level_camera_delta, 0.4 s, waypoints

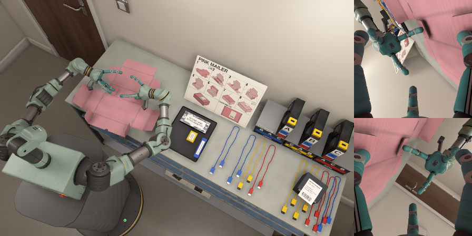R -284 1395 813, -87 35 34, -32 -94 12, 142, tips 0 -80 147, 69 40 147, -69 40 147. L -384 1395 853, 87 34 -34, -32 94 13, 142, tips 0 82 147, 71 -41 147, -71 -41 147. Base. Camera 1492, 0 91 41, 100 0 0

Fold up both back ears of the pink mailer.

R535440453488500470468t500516500i483490500m517490500 L461444492518500545500t500502500 B500500500
